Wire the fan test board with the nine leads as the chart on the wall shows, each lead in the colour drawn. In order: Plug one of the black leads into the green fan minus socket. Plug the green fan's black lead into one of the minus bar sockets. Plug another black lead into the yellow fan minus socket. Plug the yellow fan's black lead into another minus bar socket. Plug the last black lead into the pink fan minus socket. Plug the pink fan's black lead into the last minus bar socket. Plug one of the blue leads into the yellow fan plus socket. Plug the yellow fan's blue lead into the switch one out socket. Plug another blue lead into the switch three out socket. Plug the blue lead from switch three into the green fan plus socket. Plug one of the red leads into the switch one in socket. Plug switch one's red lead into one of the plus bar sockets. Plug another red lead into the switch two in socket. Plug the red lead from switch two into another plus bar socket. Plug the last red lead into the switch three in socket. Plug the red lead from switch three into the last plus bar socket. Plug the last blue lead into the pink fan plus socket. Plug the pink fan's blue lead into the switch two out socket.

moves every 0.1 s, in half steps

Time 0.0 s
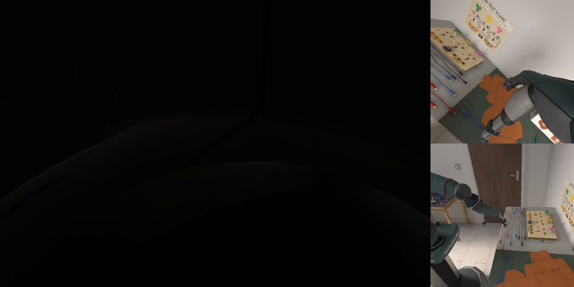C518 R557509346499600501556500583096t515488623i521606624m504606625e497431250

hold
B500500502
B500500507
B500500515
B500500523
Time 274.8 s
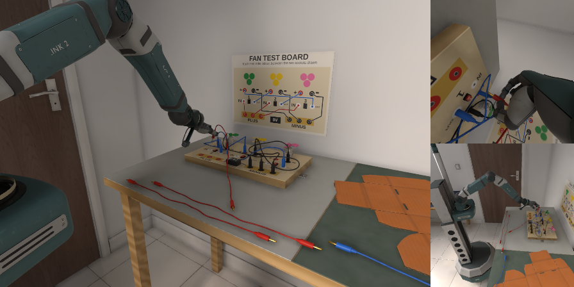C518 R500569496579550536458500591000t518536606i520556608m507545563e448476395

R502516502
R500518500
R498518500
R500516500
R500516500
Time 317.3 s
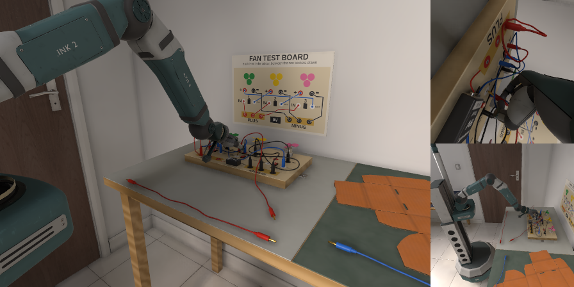C518 R524576474583550523474500596000t518537606i519556608m506544563e459477389

R496500494
hold
hold
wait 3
R500502500
R500504500
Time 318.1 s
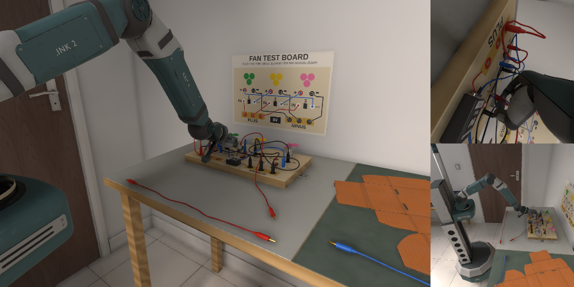C518 R523576473583550523474500596000t518537606i519556608m506545563e459477389

R500506500
R500506500
R500506500
hold
R500502500500500500500
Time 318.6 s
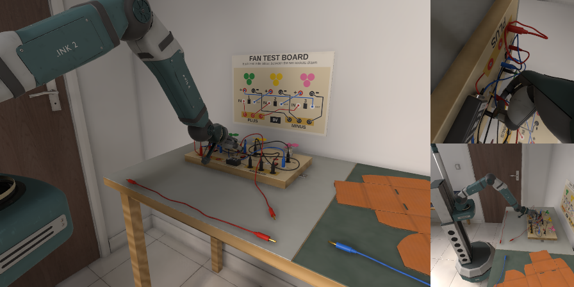C518 R523577474583550523474500596000t518537606i519556608m506545563e459477389

hold
hold
R498502498
R496502498
R494502498
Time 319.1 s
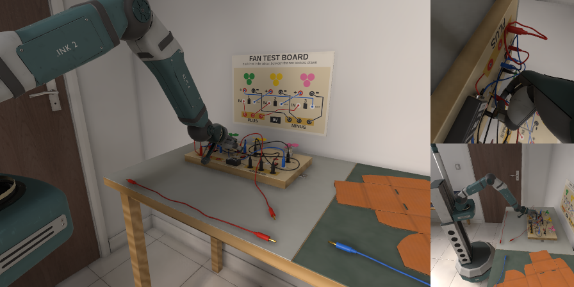C518 R523577473583550523474500596000t517537606i519556608m506545563e459477389

R492502498
R492504498500500500500
R492504498
R490504498500500500500
R490504498
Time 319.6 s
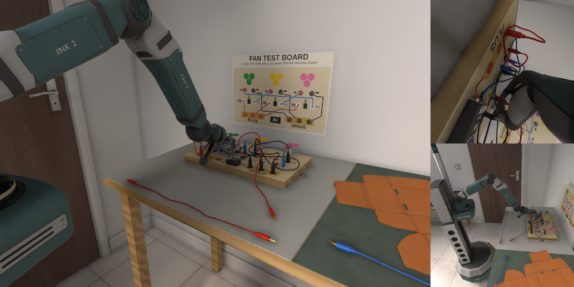C518 R521577473583550524473499596000t517537606i519556608m506545563e458477389

R492504498500500500500
R494504498500500502500
R496506498500502506500i503485491
R498508500498504510500
R500508500497504512500
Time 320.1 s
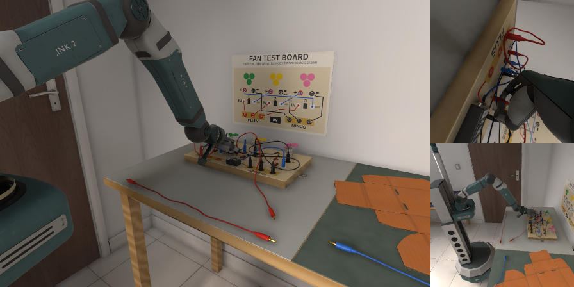C518 R520578473582553523474498597000t517536606i519556609m506545563e458477389

R500506500499504512500
hold
R500506498
R500506498498500502500
hold
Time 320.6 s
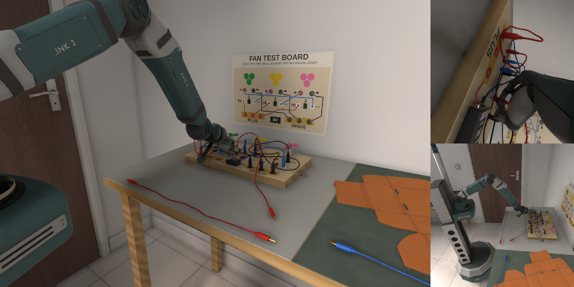C518 R520578473579557521476497597000t516536606i519556609m506545563e458476389

hold
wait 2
R500510498500502504500t504518489i504482488
R500514498500504508500t505523484i505478482
R498518496498504510500t505524484i506477482
R498520496498504510500
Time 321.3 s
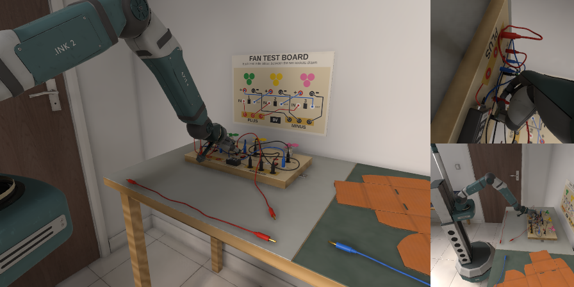C518 R520579473577560519478496598000t516537606i518556609m506545563e459476389

R498522498498504508500
R498520498498502506500
R498524498
R498526498
R498526498
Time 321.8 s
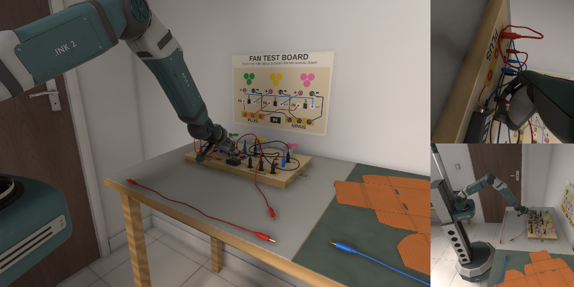C518 R520581473575563518480495598000t515537606i518556609m506545563e459477390

hold
hold
R500510500498500502500t506521486i505479484
R500498500500500500500t505510493i503489491m500499505
R500498500t503497499i500504497m500501507
Rt503492502i499509499m500499510
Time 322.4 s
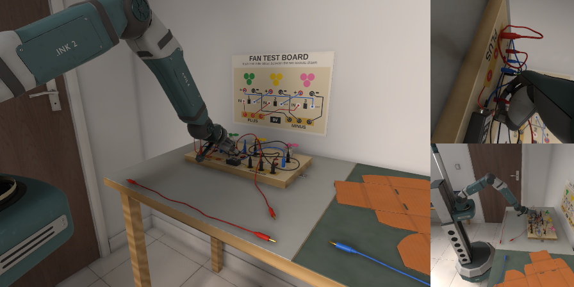C518 R520581473575563518480495598000t516536606i518556608m506544567e459477389

R496498498t502491503i499510500
R492494498t501492502
R484480495500498500500t500497499i500502500m500500502
R472464491t500500499
R465446480502498502500
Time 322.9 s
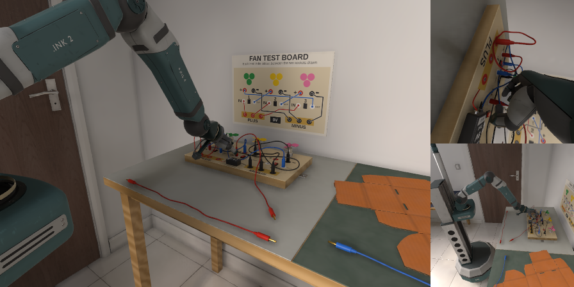C518 R518578472575563519479495598012t518527607i518566608m506543574e456472388

R467430469502502506500t500501500
R488420449503510514500
R509422436505520520500
R521438431507524524500
R525460431507526526500
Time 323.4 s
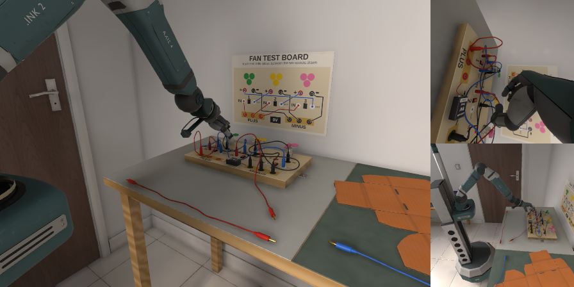C518 R514559458568572514491489599011t518528607i518566608m506543574e451455375

R523480435509528526500
R523492437509528526500
R523500439509528524500
R523502439509528524500
R521504441509530524500
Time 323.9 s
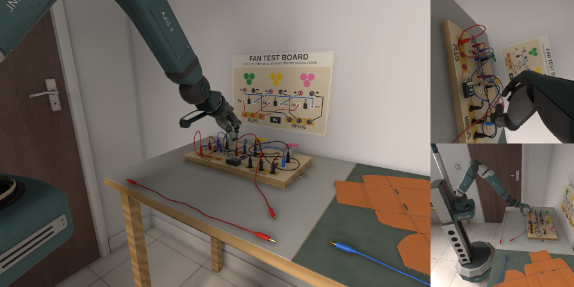C518 R518557442552585506520482596011t518529607i518566608m506543574e451449366

R521504443511530525500
R521506443511530523500
R521504443511530521500
R519504441509530520500
R519504443509530522500
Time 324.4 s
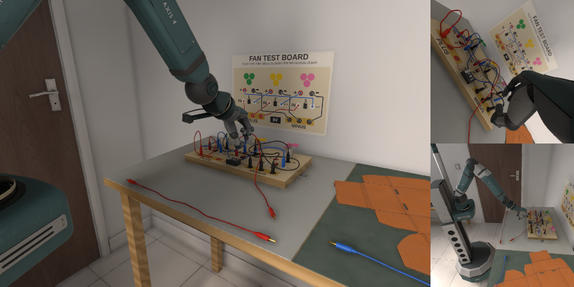C518 R522558427534594503548479585011t518529607i518566608m506543574e453446360

R519504443511530521500
R519504443511530521500
R519504443511532519500
R521504443511532519500
R518504445511532519500
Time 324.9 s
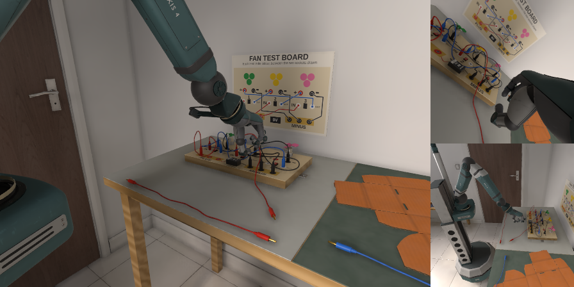C518 R526559413518598506574482565011t518529607i518566608m506543574e454444354

R518504445511532519500
R518504445511532517500
R516504445511532517500
R516504445511532517500
R516506445511532515500
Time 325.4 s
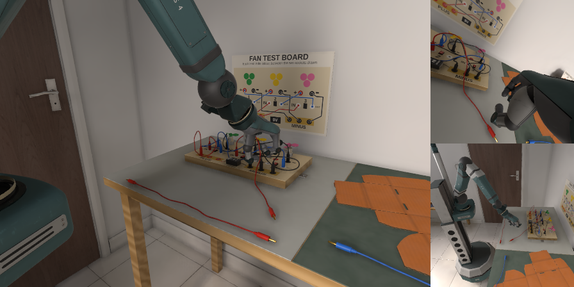C518 R530561399505599514591490540011t518529607i518566608m506543574e455443349

R516514445513534515500
R516524445513534515500
R516546451511530513500
R514568457510526510500
R509580472506516508500
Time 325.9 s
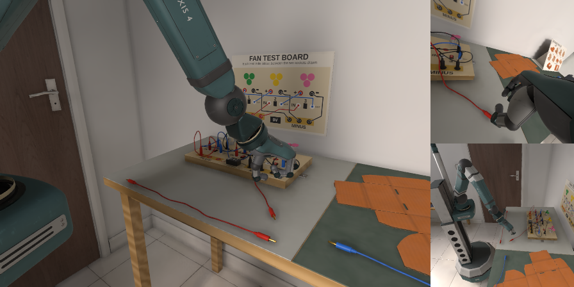C518 R533568388499597524599498514011t518529607i518566608m506543574e462446347

R505578486
R502560494500502500500
R500540496
R500520498
R500508498
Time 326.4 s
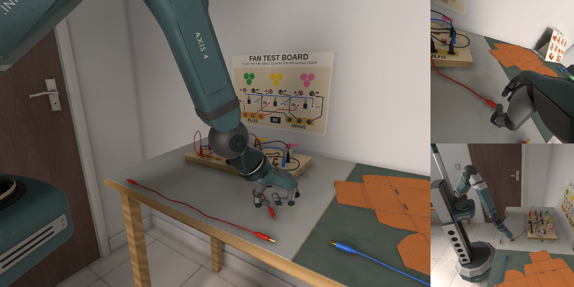C518 R533584385498597526600500508011t518529607i518566608m506543574e471455350

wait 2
R500500500
hold
R500502502t500502500i500499500
R497506512500498500500t500505498i500495498m500500499
R497512520500496500500t500502499i500497500m500501500
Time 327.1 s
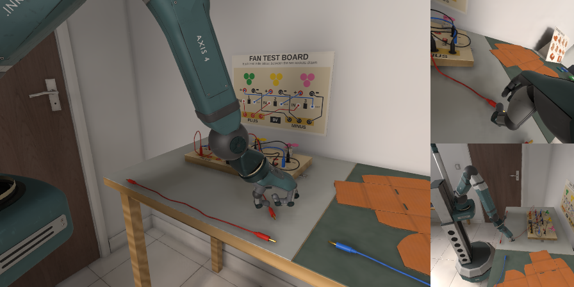C518 R533584386498597526600500509008t518530607i518564607m506543574e472455351

R497520518500496500500t500506497i501494497m500500498
R498526510t500499501i500501501m500500501
R498524504500498500500t500504498i501495498m500500499
R500520502t500498502i500502502m500500501
R500514502t500498501
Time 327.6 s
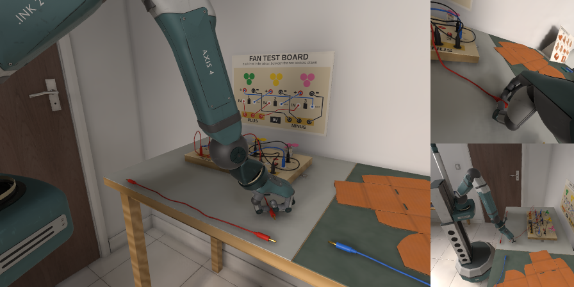C518 R533590389497597526599500511003t518534605i519560607m506543574e475459353

R500512500i499503502
hold
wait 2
Rt500505500i501495500
hold
Ri501495500
